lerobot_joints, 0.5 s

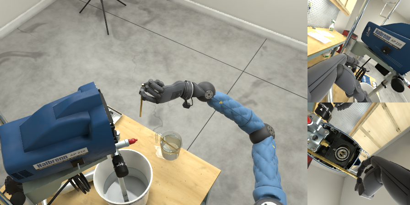R joints 81 66 -38 96 -53 26 68, 617 -344 814, 99 10 14, -14 94 31, 0, tips 18 41 108, 25 58 109, 6 45 63, -14 43 57. L joints 43 4 -18 137 17 -98 90, 511 58 579, 39 -84 -39, -90 -44 5, 96, tips 17 13 122, 29 -106 123, 6 -107 125, -18 -107 121. Torso joints 322. Camera 151 212 1649, 37 -49 -79, -82 -57 -3
{"right_j1.pos": 81.3, "right_j2.pos": 66.3, "right_j3.pos": -37.7, "right_j4.pos": 95.8, "right_j5.pos": -53.3, "right_j6.pos": 25.7, "right_j7.pos": 67.6, "right_grip.pos": 0, "right_thumb_x.pos": 17.7, "right_thumb_y.pos": 40.6, "right_thumb_z.pos": 107.5, "right_index_x.pos": 24.9, "right_index_y.pos": 57.8, "right_index_z.pos": 109.1, "right_middle_x.pos": 5.6, "right_middle_y.pos": 44.9, "right_middle_z.pos": 62.8, "right_ring_x.pos": -13.6, "right_ring_y.pos": 42.8, "right_ring_z.pos": 56.5, "left_j1.pos": 43.4, "left_j2.pos": 4.2, "left_j3.pos": -18.1, "left_j4.pos": 137.0, "left_j5.pos": 16.9, "left_j6.pos": -97.8, "left_j7.pos": 89.6, "left_grip.pos": 100, "left_thumb_x.pos": 16.9, "left_thumb_y.pos": 12.6, "left_thumb_z.pos": 122.0, "left_index_x.pos": 29.1, "left_index_y.pos": -106.0, "left_index_z.pos": 123.5, "left_middle_x.pos": 5.6, "left_middle_y.pos": -106.9, "left_middle_z.pos": 124.6, "left_ring_x.pos": -18.0, "left_ring_y.pos": -107.0, "left_ring_z.pos": 121.0, "t1.pos": 321.9}

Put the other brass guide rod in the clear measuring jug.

{"right_j1.pos": 43.9, "right_j2.pos": 68.6, "right_j3.pos": -15.6, "right_j4.pos": 103.7, "right_j5.pos": -42.2, "right_j6.pos": 6.4, "right_j7.pos": 46.2, "right_grip.pos": 1, "right_thumb_x.pos": 19.0, "right_thumb_y.pos": 48.6, "right_thumb_z.pos": 103.1, "right_index_x.pos": 23.9, "right_index_y.pos": 50.3, "right_index_z.pos": 105.0, "right_middle_x.pos": 5.6, "right_middle_y.pos": 44.9, "right_middle_z.pos": 63.1, "right_ring_x.pos": -13.4, "right_ring_y.pos": 42.0, "right_ring_z.pos": 57.2, "left_j1.pos": 43.3, "left_j2.pos": 4.3, "left_j3.pos": -18.1, "left_j4.pos": 137.1, "left_j5.pos": 16.9, "left_j6.pos": -97.7, "left_j7.pos": 89.6, "left_grip.pos": 100, "left_thumb_x.pos": 16.8, "left_thumb_y.pos": 12.6, "left_thumb_z.pos": 122.0, "left_index_x.pos": 29.1, "left_index_y.pos": -105.9, "left_index_z.pos": 123.5, "left_middle_x.pos": 5.6, "left_middle_y.pos": -106.9, "left_middle_z.pos": 124.6, "left_ring_x.pos": -18.0, "left_ring_y.pos": -107.0, "left_ring_z.pos": 121.0, "t1.pos": 321.9}
